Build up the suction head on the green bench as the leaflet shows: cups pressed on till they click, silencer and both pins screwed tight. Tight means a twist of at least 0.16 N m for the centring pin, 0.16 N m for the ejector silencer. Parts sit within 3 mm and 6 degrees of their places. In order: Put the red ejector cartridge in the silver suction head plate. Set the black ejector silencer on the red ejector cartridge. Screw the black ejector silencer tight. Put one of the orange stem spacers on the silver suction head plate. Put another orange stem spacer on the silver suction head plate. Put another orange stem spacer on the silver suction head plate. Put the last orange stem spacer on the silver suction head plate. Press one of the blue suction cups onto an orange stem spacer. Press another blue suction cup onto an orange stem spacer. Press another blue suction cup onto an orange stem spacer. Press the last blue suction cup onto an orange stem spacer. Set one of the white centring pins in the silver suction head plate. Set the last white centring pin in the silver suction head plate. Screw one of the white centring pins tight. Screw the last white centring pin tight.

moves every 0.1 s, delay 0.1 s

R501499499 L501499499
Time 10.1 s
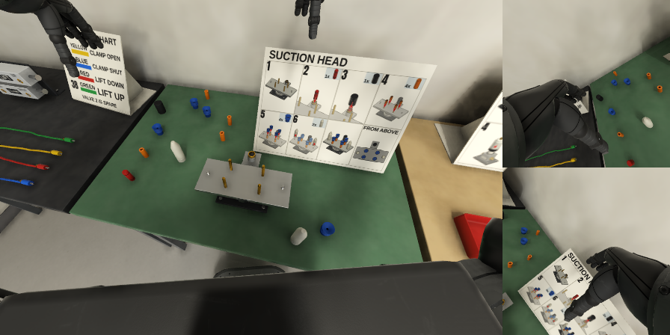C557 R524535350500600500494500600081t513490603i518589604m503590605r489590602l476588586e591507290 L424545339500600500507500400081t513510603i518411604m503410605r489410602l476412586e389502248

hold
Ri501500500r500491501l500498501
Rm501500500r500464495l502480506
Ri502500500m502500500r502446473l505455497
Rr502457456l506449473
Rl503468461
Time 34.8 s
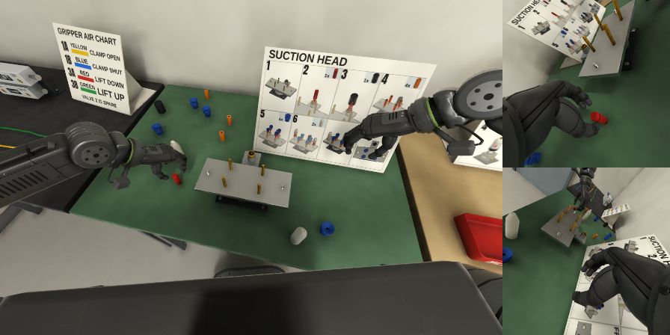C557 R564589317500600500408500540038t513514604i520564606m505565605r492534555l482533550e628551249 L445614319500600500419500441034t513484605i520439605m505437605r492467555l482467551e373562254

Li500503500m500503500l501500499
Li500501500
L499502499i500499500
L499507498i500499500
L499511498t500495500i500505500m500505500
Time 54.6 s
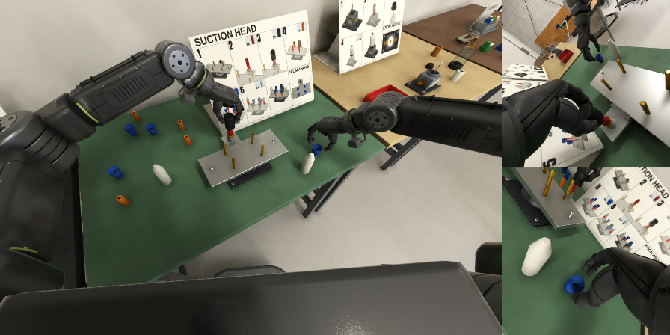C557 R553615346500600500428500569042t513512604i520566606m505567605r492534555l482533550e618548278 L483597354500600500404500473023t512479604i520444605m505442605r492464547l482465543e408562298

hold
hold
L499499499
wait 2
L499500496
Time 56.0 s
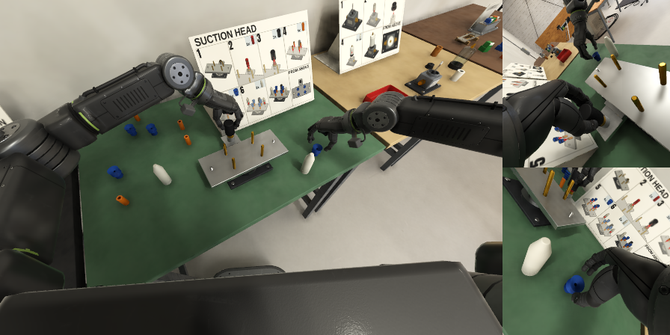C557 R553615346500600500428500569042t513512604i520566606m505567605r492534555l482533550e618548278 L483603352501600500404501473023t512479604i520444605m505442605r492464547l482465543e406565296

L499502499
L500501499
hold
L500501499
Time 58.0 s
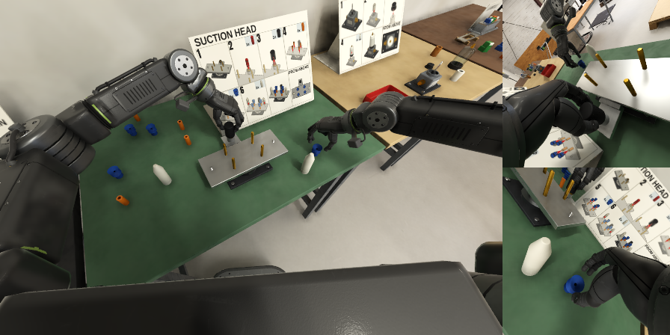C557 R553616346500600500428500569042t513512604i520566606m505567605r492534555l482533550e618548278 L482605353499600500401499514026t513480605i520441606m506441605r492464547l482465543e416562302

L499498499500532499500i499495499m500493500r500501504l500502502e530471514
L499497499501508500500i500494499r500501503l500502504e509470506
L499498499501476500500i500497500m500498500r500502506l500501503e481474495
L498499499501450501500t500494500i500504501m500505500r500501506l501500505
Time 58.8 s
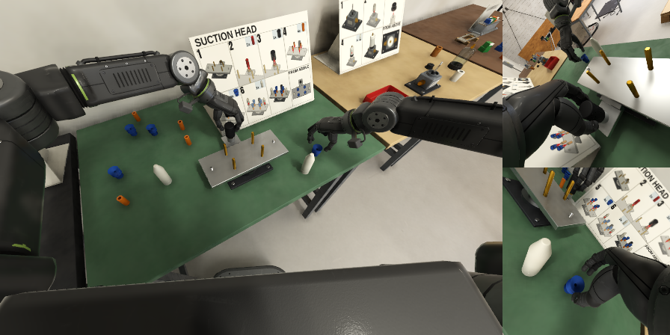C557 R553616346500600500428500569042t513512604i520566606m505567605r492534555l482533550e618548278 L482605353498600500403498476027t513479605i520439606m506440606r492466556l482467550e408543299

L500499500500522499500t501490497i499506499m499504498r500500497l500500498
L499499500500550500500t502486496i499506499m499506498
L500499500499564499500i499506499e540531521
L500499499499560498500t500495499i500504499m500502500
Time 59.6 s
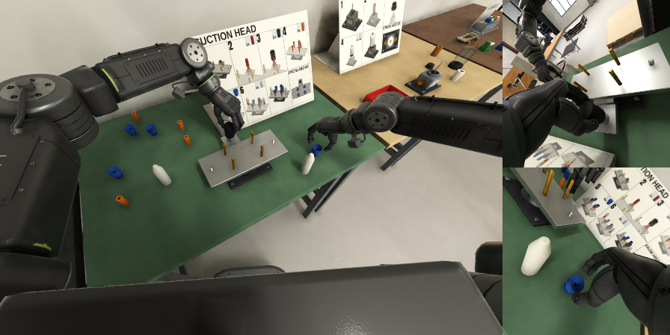C557 R553616346500600500428500569042t513512604i520566606m505567605r492534555l482533550e618548278 L482605353500600500410500544026t514479605i520439605m505441605r492466554l482467548e422551305

L498498497501443500500t500503500i500497500m500497500e460478481
L499498497501439499500t500503500
L501498497501438498500i500498500
L502498497501441498500t500503500i500500499m500499500l500500501e504439489
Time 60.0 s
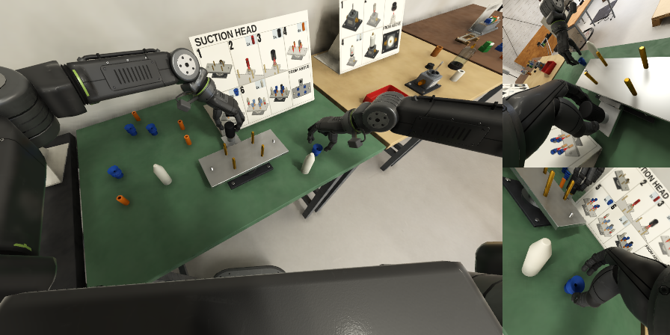C557 R553615346500600500428500569042t513512604i520566606m505567605r492534555l482533550e618548278 L482604353498600500401498488032t513482604i520436606m505437605r492466555l482467549e411544300

L502498497501448498500i500501500
L500498496501454498500t500502500i500501500r500500501e530443496
L500499496500454499500e517477500
L500499497500449499500t500501500e505509506
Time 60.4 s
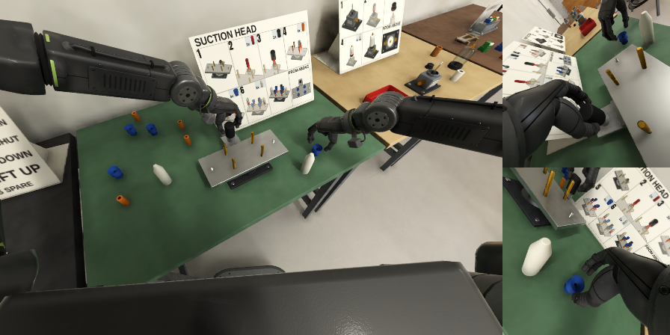C557 R553616346500600500428500569042t513512604i520566606m505567605r492534555l482533550e618548278 L482605353499600500428499431035t513484604i520436605m505437605r492466555l482467550e415524297

L500498500502442499500t500495500i500505500m500504500
L500497502503438500500
L501497501503445500500i500505500m500504500
L502498499502460500500t500499500i500501500m500500501
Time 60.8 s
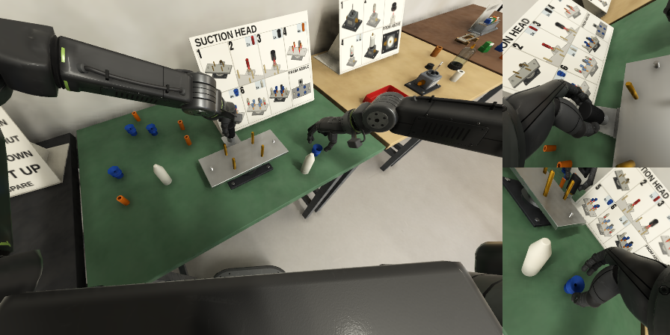C557 R553616346500600500428500569042t513512604i520566606m505567605r492534555l482533550e618548278 L483605353500600499492499400028t513481604i520441605m505440605r492466555l482467550e421526301

L501499499501486500500t501495499i500502500m500501500r500500499
L499500499500518501500t501489498i499504499m500504499r500500497l500500498e489500496
L497500499500543501500t501486496i499506498m500506497l501500498
L497499499500557500500m500505498
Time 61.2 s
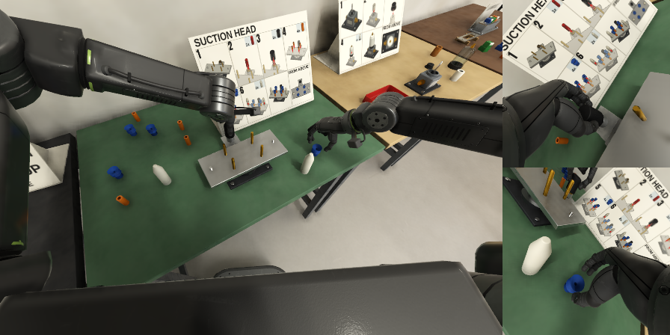C557 R553616346500600500428500569042t513512604i520566606m505567605r492534555l482533550e618548278 L483605353500600500508500400025t513479604i520443605m505441605r492466554l482467549e422527301

L497499499500559500500t499486497i500506499m500506499r500500498l501500498e468509488
L497499500500556499500r500500498
L497498501501552499500i499507499r500500498l500500498
L498499501501551498500t498489497r500500498l500500498
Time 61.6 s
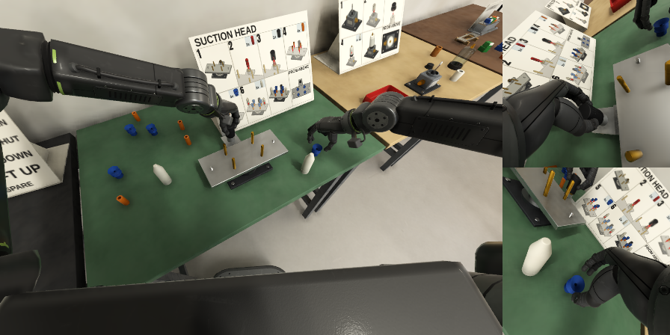C557 R553615346500600500428500569042t513512604i520566606m505567605r492534555l482533550e618548278 L483605352498600498439498420022t515477604i520443605m506442605r492466551l483467546e411530297

L498499502501551498500t497492498i499505499m499504499r500500498
L497499502500554498500t496494498i500503499m500502499r500500498l500500498e496549507
L497499502500558498500t496496499i500502500r500499499l500499499
L498499502500561498500t496497499i500502499m500501499
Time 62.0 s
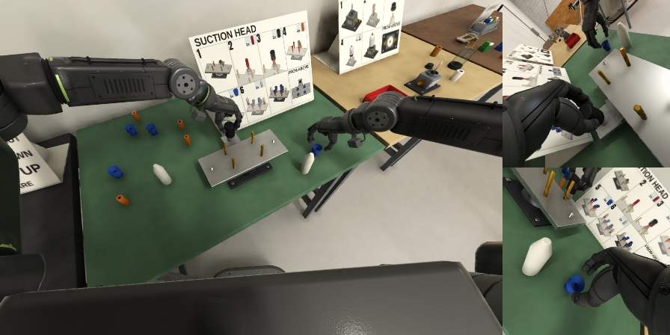C557 R553615346500600500428500569042t513512604i520566606m505567605r492534555l482533550e618548279 L483605353498600499408498461023t515478604i520443605m505442605r492466549l482467545e408541299

L499499501500563498500t496497499i499504499l500499501e539529520
L500499500499555498500t500499500i499503500m500501500
L500499498499541498500t503501500i500502500m500500501r500501500l500501500e538504515
L499499498500525499500t503502500i500501499m500499500
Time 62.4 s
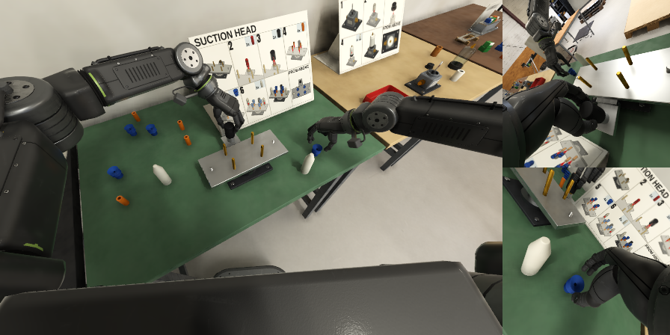C557 R553616346500600500428500569042t513512604i520566606m505567605r492534555l482533550e618548278 L482605353499600500407499536025t512478604i520439606m505442605r492466549l482466545e421552305

Lt502502500i500500499m500498500
Lt501503500i500499500m500497500
L499499498500501500500t500503500i500498500m500496500
Lt499505500i500496500m500494500r500500502l500500501
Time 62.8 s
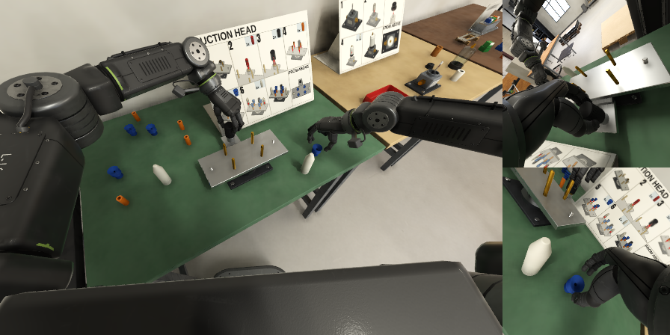C557 R553615346500600500428500569042t513512604i520566606m505567605r492534555l482533550e618548278 L482605353500600500413500550029t514480604i521438605m505440605r492467549l482467544e424551306

Li500498500m500496500r500499504
Lt499503500m500499500l500500503
L499499499r500501503l500500503
L499499499500488500500t499501500i499501500r499500502
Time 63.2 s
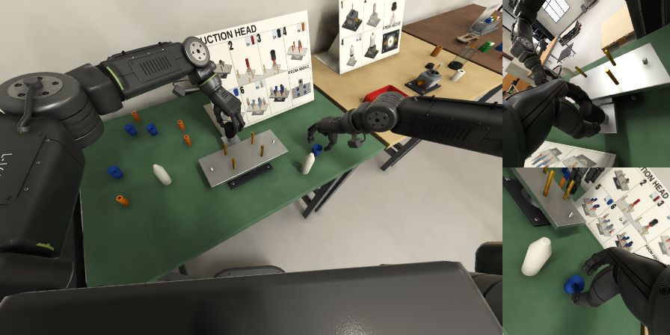C557 R553616346500600500428500569042t513512604i520566606m505567605r492534555l482533550e618548278 L482604353500600500413500550037t514485604i521435606m505435605r492466552l482467546e424551306

L499500499500466500500r499500503l501500503e471491489
L498500498500445500500r500500502l500500501
L498499497501434500500r500500501l500500501e458468479
L499498496501434499500l500500501
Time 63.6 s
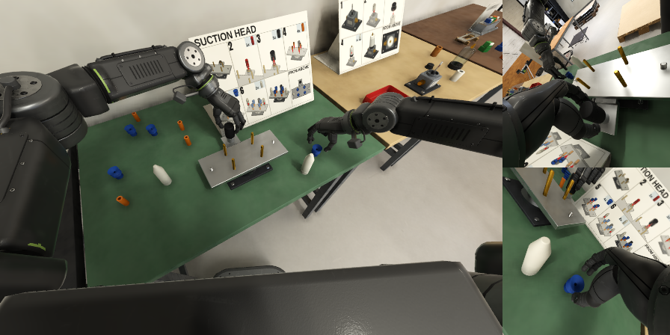C557 R553616346500600500428500569042t513512604i520566606m505567605r492534555l482533550e618548278 L482606354498600500402498521037t513485604i520436606m505435605r492466555l482467549e416549303

L501498496501440498500
L502498496501445497500e517433491
L502499497501453498500e540425493
L500498497501460498500e553431494
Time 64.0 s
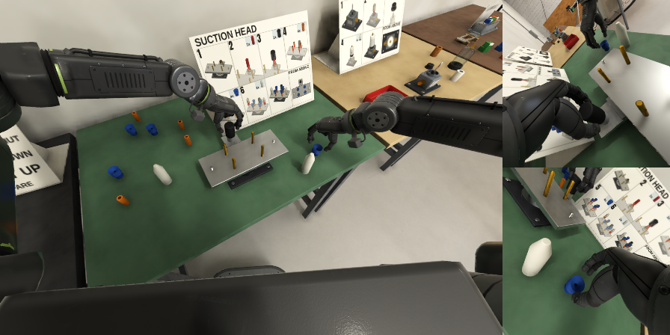C557 R553616346500600500428500569042t513512604i520566606m505567605r492534555l482533550e618548278 L483605353498600500418499443037t513486604i520436606m505436605r492466555l482467550e415524298

L498498497500465499500e540457495
L498498497500468499500e515488499
L499499498500463500500e494516506
L500499500501451500500e488533512
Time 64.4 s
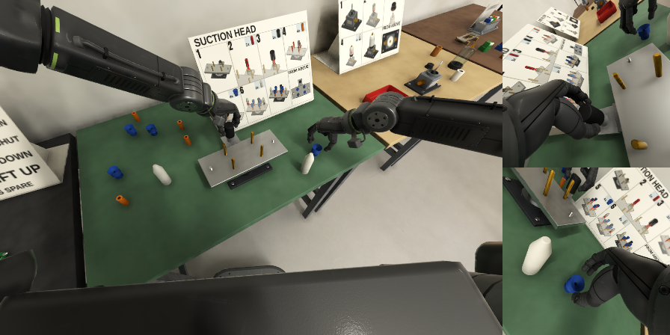C557 R553616346500600500428500569042t513512604i520566606m505567605r492534555l482533550e617548278 L482605353499600499444499417037t513486604i520436606m505436605r492466555l482467550e423514296

L500499501501440500500t500496500i500505500m500504500e503534517
L500498501501433500500t500495500i500506500m500505500
L501498499501437500500i500506500m500505500
L502499498501452501500t500496500m500504500
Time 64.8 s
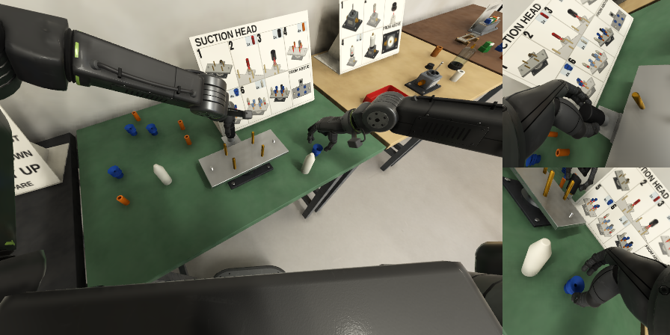C557 R553615346500600500428500569042t513512604i520566606m505567605r492534555l482533550e618548278 L483605353500600499514499401030t513482604i520441606m505439605r492466555l482467550e427524302

L501499498501478501500t500498500m500501500e519502506
L499500498500515501500t501494499i500503499m500502499r500500499l500500499
L498500498500545500500t501489497i500506498m500505498r500500497l501500498e468497490
L497500498500562500500t501487497m500506498
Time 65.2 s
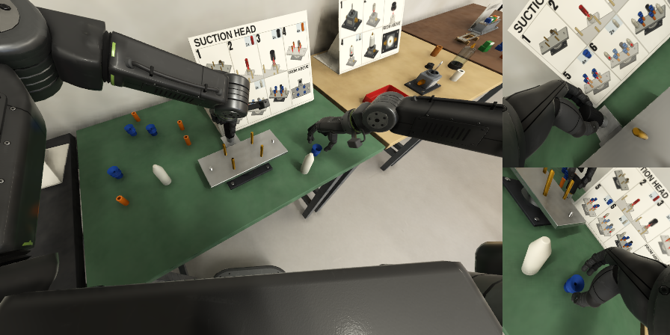C557 R553616346500600500428500569042t513512604i520566606m505567605r492534555l482533550e617548278 L483605353500600500530500405025t513480604i520444605m505442605r492466555l482467550e426525302

L497499498500567500500t500486497i499507498m500507498l501500498e451511485
L497499498500564500500t498487497r500500498l500500498
L496500499500559499500r500500498
L496499500500554499500t498489497r500500498l500500498e482509494
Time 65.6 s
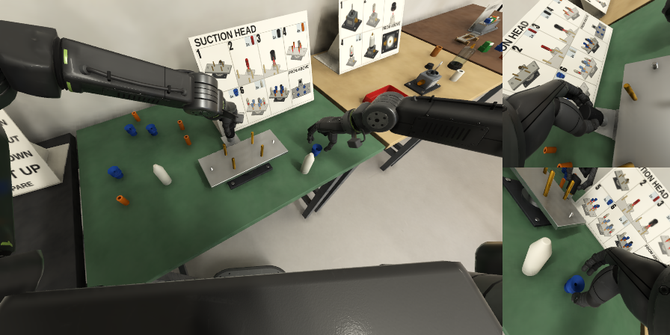C557 R553616346500600500428500569042t513512604i520566606m505567605r492534555l482533550e618548278 L483605352498600499465498406022t515478604i520444605m506443605r492467552l482467547e415527299

L497499501501551498500t497490498m499506499r500500498e483526499
L497499502501550498500t497491498i499507499r500500498l500499498
L496499503500555498500t497492498i499506499m500505499r500499498
L496499503500562498500t496493498i500504499m500503499l500499498
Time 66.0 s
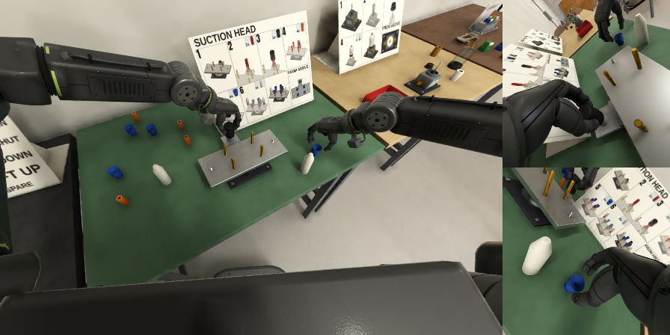C557 R553616346500600500428500569042t513512604i520566606m505567605r492534555l482533550e618548278 L483605353498600500417498444023t515479604i520445605m505443605r492467550l482466545e409534298

L497499502499568498500t495496499i500503499m500502499r500499499e526546518
L498500502499570497500t496497499m500501499
L499500501499557497500t500499500i499503500m500501500l500500501
L500499499499538497500t504501500i499503500e535507514
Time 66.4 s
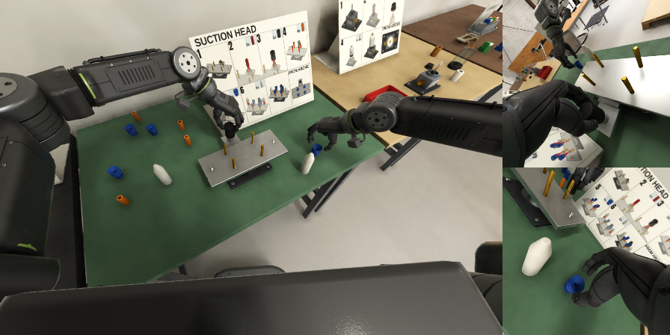C557 R553616346500600500428500569042t513512604i520566606m505567605r492534555l482533550e618548278 L482605354498600500403498525024t512478604i521440606m505442605r492466548l482466543e418552304

L499499497500503499500t503502500i499502499m500499500
L498499497500469500500t502503500i499501499m500498500e475488490
L498499497500445500500t501503500i500500499m500497500
L498499498501434500500t500505500i500497500m500495500r500501501e463465480
